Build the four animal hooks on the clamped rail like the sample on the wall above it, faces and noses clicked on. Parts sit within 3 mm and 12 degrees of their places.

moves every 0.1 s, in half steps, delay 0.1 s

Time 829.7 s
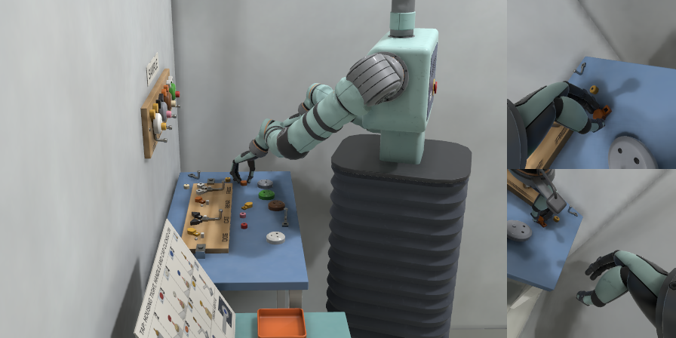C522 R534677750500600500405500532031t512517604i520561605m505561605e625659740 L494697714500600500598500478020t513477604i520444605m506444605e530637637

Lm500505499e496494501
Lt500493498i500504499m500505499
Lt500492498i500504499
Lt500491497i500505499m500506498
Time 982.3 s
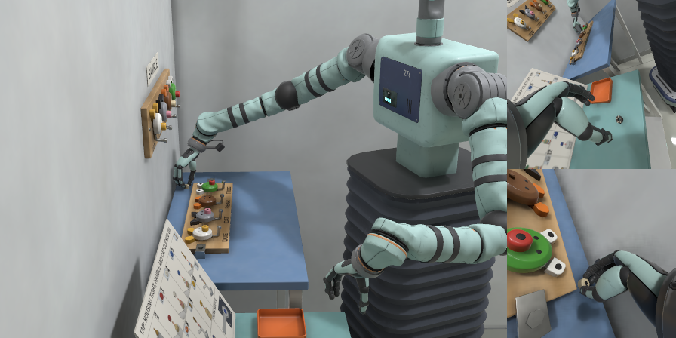C522 R447696708500600500419500442010t511529604i520552605m506551605e531626719 L551677510500600500567500426061t513498605i520424606m506424606e628645521

R509436486500502500500t499497502
R520420469500506500500t499493503
R537436441500512500500
R532470449
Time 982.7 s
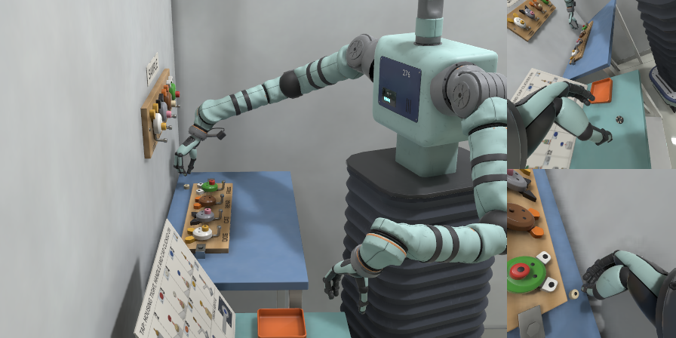C522 R449683703500600501417500445005t511531604i520549605m506548604e535619729 L551677510500600500567500426061t513498605i520424606m506424606e629645521

hold
hold
R500498500498500500500
hold
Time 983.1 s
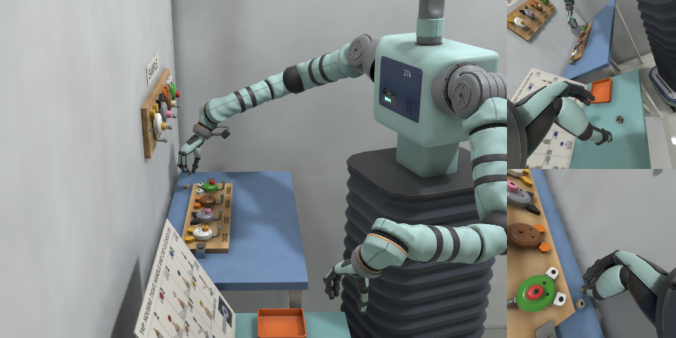C522 R452682698500600501415500447006t511530604i520549605m506548604e537616733 L551677509500600500567500426061t513498605i520424606m506424606e628645521

hold
Rt500502500
Rt500503500
Rt500503500
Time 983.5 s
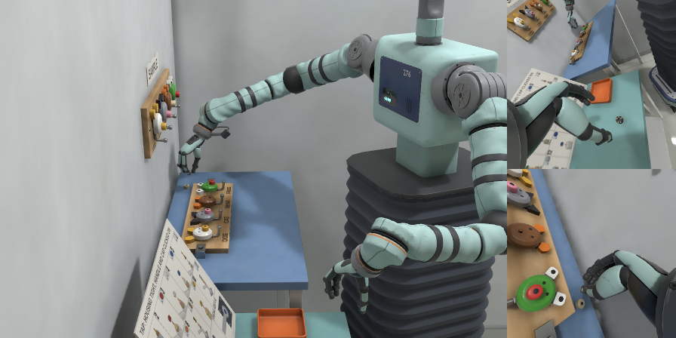C522 R452682698500600500415500447005t511531604i520549605m506548604e537616733 L551677510500600500567500426061t513498605i520424606m506424606e629645521

hold
hold
hold
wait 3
R496492511500498500500t501492500i500505501m500506502
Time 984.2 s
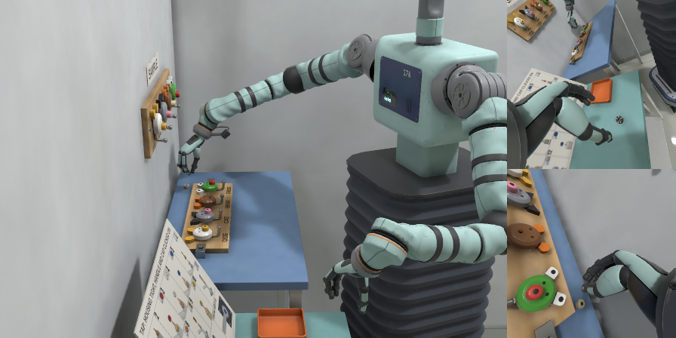C522 R452682698500600500415500447003t511533604i520549605m506548604e537616733 L551677510500600500567500426061t513498605i520424606m506424606e628645521

R487492527500494500500t501486500i500511501m500512502
R480512541500492500500t501484500i500513501m500514501
R479534547500492500500
R488540529500494500500
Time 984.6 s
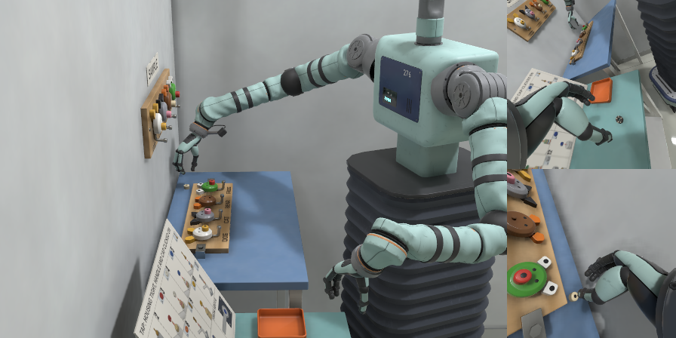C522 R448685706500600500418500442031t512518605i520561606m506561605e534619728 L551677510500600500567500426061t513498605i520424606m506424606e628645521

R496534511
R500516502
R502502500
hold
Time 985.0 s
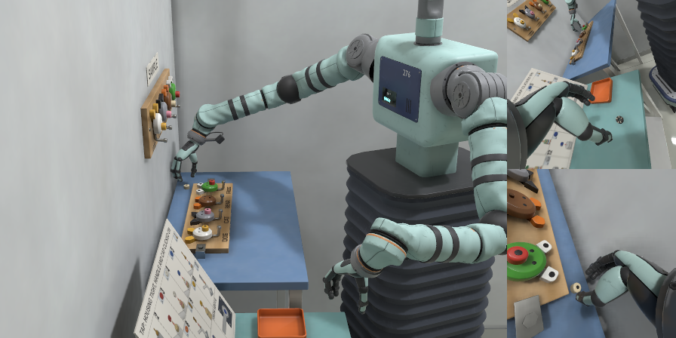C522 R447690707500600500419500442034t512516604i520563606m506563605e533622725 L551677510500600500567500426061t513498605i520424606m506424606e628645521

hold
R502514500t500503500i500496500m500497500
R500532502t500509500i500490500m500492500
R500532500t500512500i500488500m500488500
